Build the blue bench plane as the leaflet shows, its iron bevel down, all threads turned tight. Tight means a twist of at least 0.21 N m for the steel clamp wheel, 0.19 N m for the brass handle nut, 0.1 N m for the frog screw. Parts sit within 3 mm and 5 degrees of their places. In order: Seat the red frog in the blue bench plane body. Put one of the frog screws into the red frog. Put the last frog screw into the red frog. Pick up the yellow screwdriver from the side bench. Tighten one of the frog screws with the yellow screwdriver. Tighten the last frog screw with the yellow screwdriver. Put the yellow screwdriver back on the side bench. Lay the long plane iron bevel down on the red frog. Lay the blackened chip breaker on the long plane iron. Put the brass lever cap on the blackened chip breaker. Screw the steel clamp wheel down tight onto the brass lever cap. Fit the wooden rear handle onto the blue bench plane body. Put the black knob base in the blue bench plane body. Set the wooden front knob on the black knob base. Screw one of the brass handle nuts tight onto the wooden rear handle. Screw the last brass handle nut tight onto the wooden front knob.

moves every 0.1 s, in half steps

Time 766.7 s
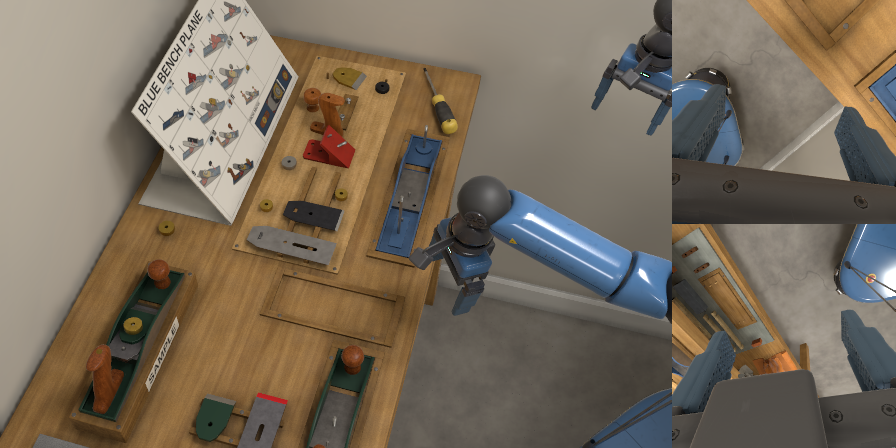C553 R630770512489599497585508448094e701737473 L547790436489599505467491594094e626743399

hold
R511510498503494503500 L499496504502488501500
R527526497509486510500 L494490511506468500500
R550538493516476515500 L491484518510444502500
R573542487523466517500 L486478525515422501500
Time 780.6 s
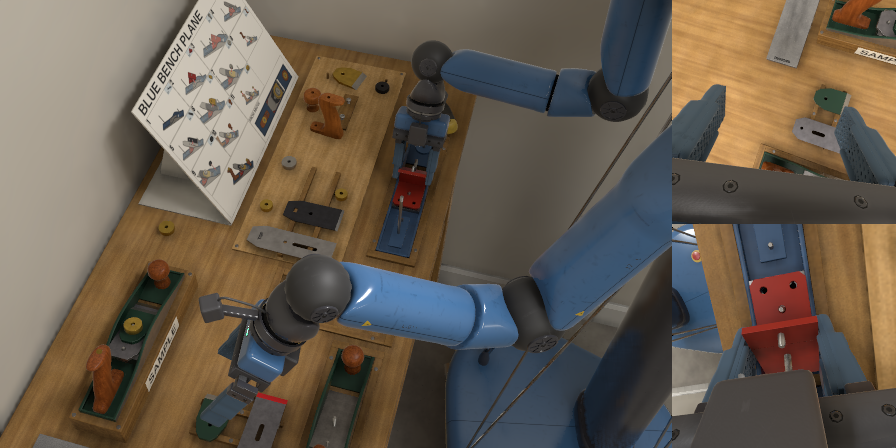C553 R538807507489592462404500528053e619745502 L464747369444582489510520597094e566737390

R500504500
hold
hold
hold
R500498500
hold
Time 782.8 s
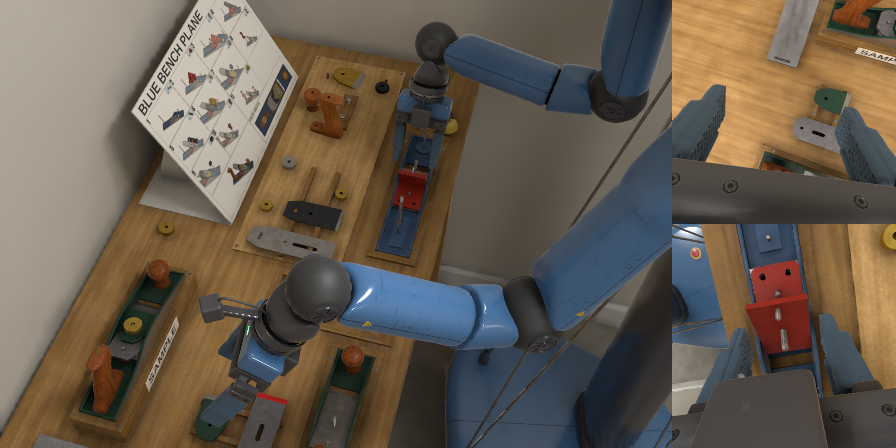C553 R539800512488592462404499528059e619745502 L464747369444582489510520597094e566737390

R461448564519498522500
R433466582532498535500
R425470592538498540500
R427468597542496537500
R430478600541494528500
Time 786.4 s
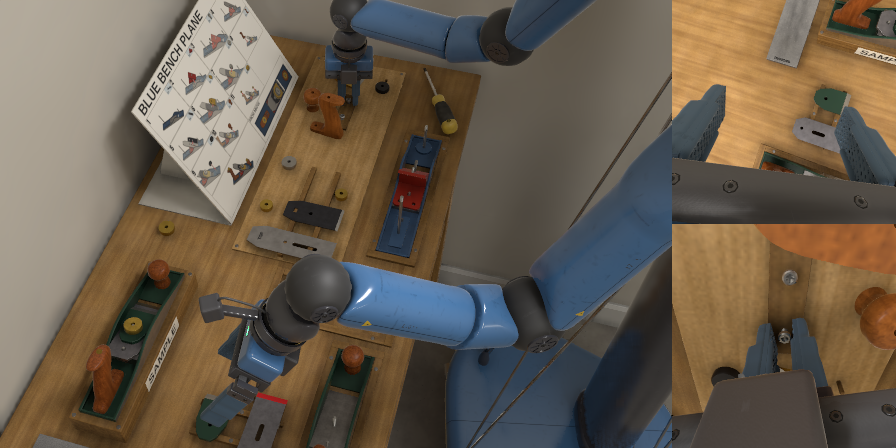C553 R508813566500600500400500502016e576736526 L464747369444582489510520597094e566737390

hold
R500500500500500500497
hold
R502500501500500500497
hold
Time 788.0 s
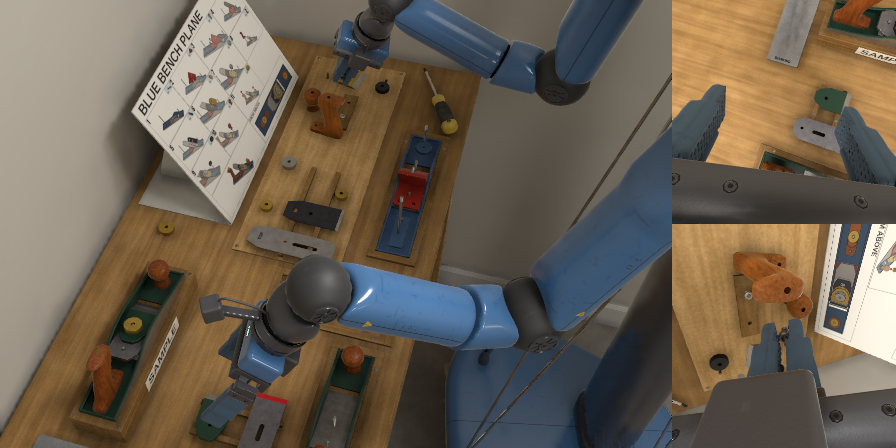C553 R504780548461591516409460505010e597745511 L464747369444582489510520597094e566737390

R518454400492506521500
R528484391485506507500
R537516390480506490500
R544538393480508480500
R552550400482510470500
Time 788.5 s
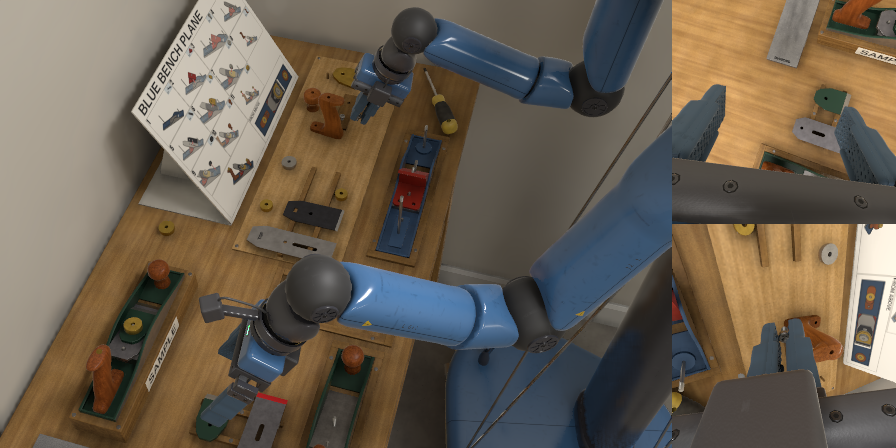C553 R514782520466594506408465518010e610746506 L464747369444582489510520597094e566737390

R560556407484510464500
R571556413488510459500
R575556419492510459500
R560566441497508469500
R540574466499504480500
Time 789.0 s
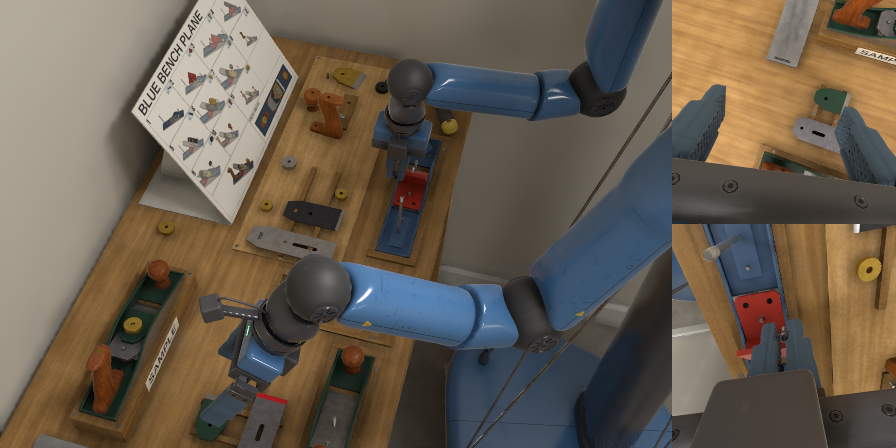C553 R531798500497600501404497527010e611746505 L464747369444582489510520597094e566737390

R521570484
R506556496499502497500
R500532500
R500510500
hold
hold
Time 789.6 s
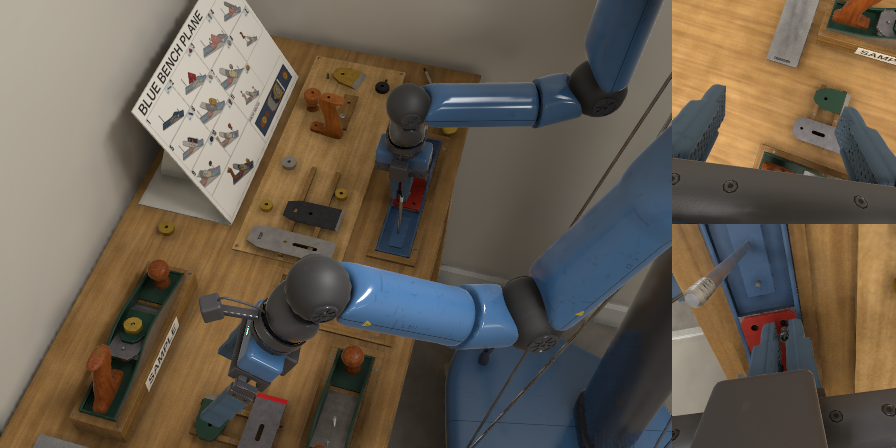C553 R532808499500600500404500528010e612746506 L464747369444582489510520597094e566737390

hold
R500502500
R499508497500498500500
R499510497
R500510500
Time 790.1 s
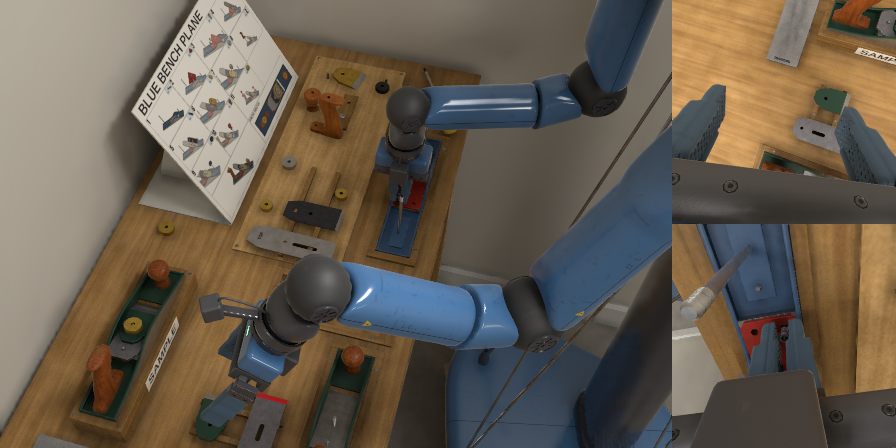C553 R532810498500600500404500527010e612746506 L464747369444582489510520597094e566737390

R500508500
R500508500
R500510500
R500510500
hold
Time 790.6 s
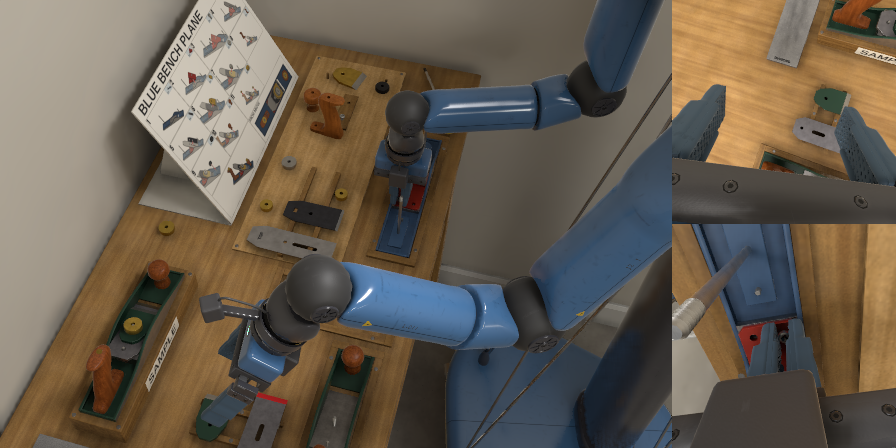C553 R532812498500600500404500527010e611746505 L464747369444582489510520597094e566737390

R500500500
hold
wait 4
R500500500500500500511
hold
hold
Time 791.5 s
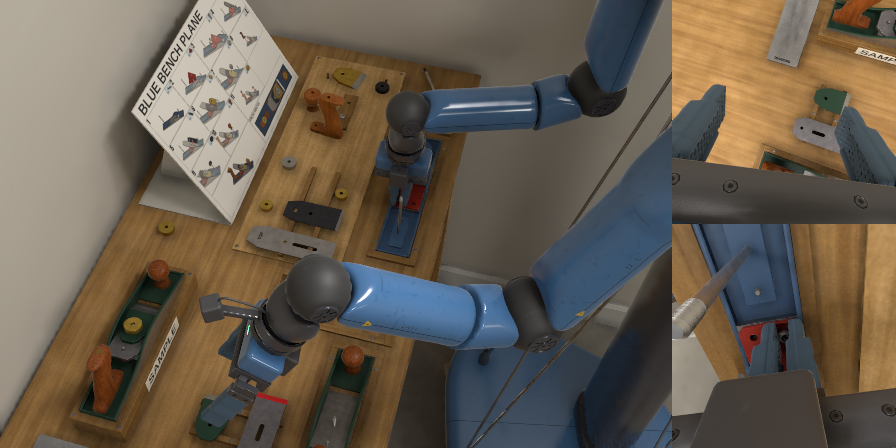C553 R532812498500600500404500527010e611746506 L464747369444582489510520597094e566737390

hold
hold
hold
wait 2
R497472501
R492446505499500502507
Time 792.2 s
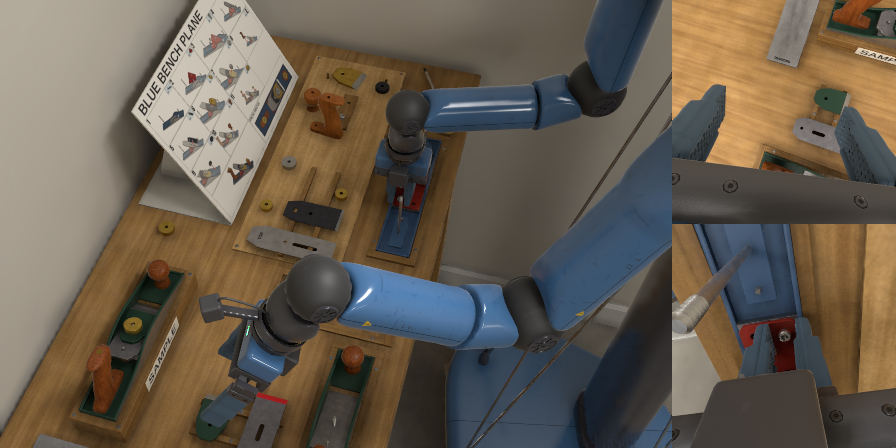C553 R532810498500600500404500527021e611746505 L464747369444582489510520597094e566737390

R471430521497500507500
R449422539495500513500
R437418553496500516500
R436418563497500518500
R442420570497500518500
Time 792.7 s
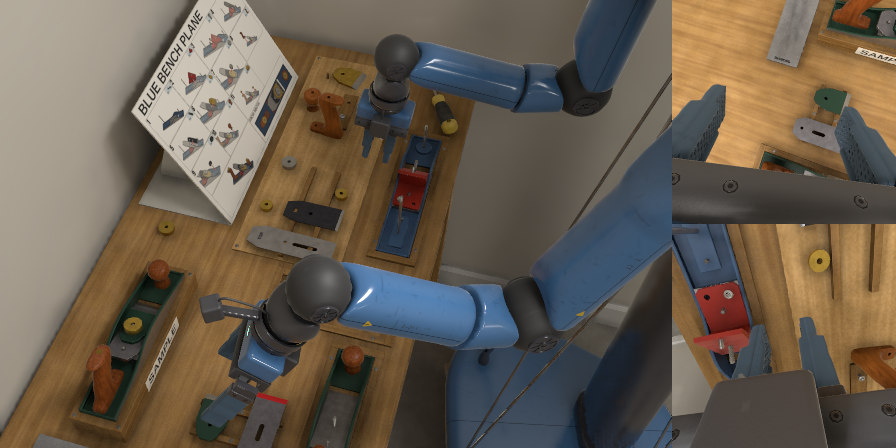C553 R519788510487599497405489528028e604746506 L464747369444582489510520597094e566737390

R448422577500500517500
R452430587503500516500
R458444595504500512500
R464474602501500503500
R470508604498500495500
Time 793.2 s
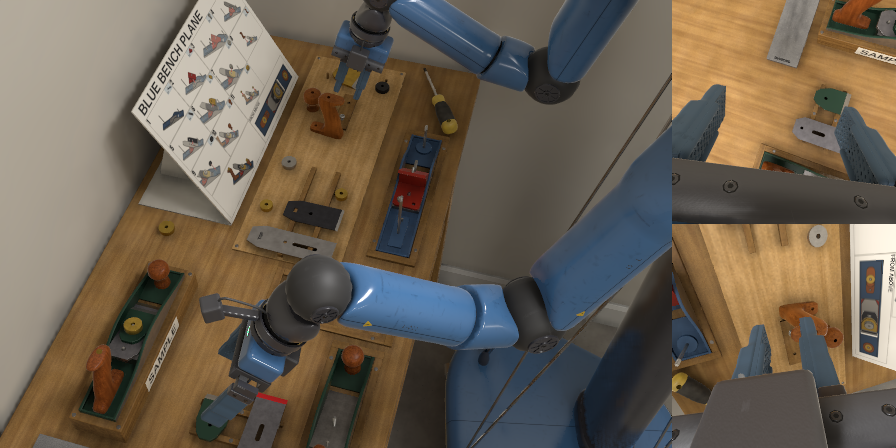C553 R507773531476597498406477527028e591743512 L464747369444582489510520597094e566737390

R480550593495500485500
R492580578492500476500
R504594559490500475500
R509594544491500479500
R511582523493500489500
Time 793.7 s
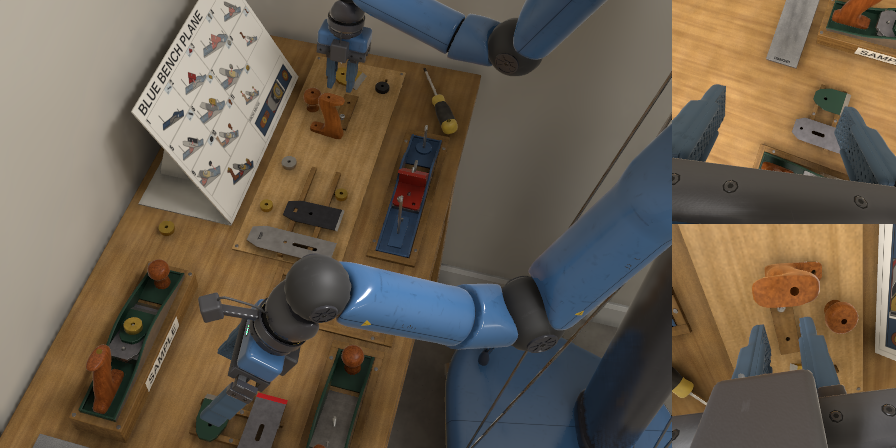C553 R504793554495599489404498528028e578738523 L464747369444582489510520597094e566737390

R508564507
R503536499
hold
R501500498
R501500498501500498500
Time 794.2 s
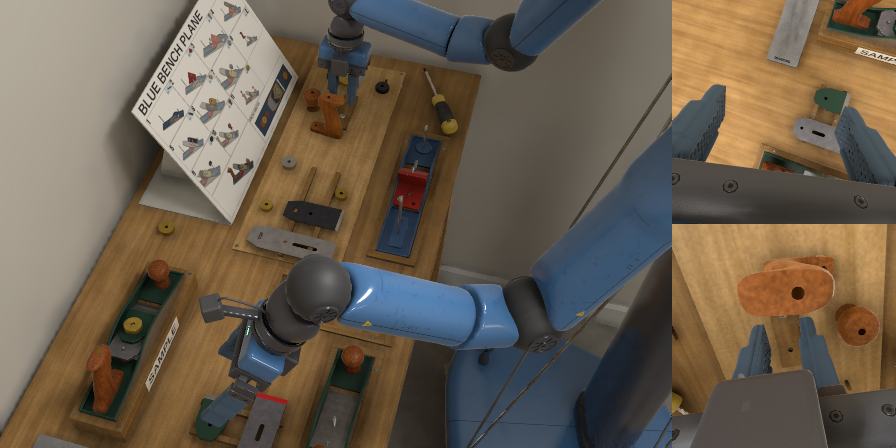C553 R505802555496599488404500528028e577737524 L464747369444582489510520597094e566737390

hold
hold
R501520498
R500542496
R500550494
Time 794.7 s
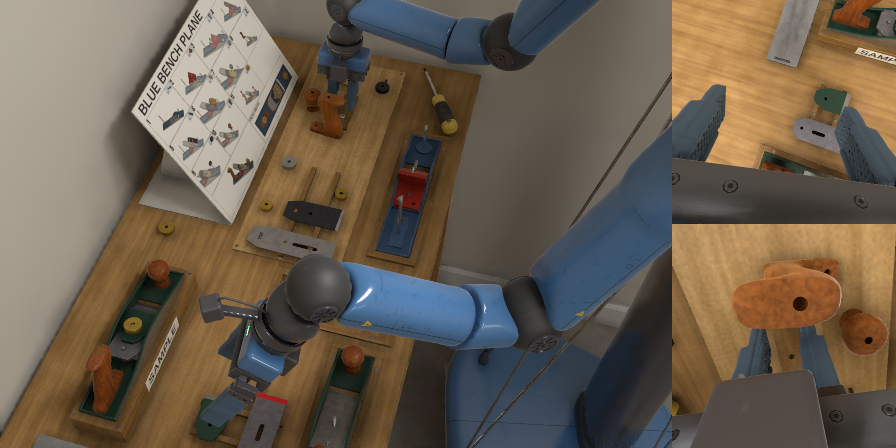C553 R505806555497599488404501528028e576737524 L464747369444582489510520597094e566737390

R500546494
R500528496
hold
hold
R502498501
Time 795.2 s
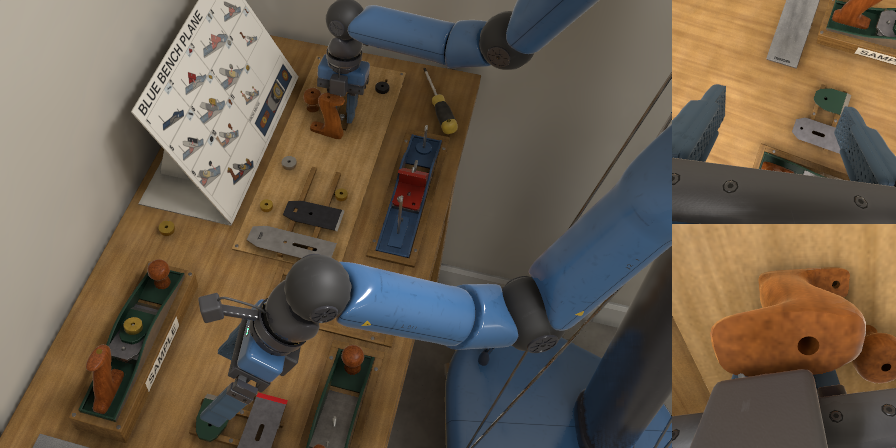C553 R505813554497599488404500528028e575736524 L464747369444582489510520597094e566737390

hold
hold
R500500500500498500497
hold
R500498500
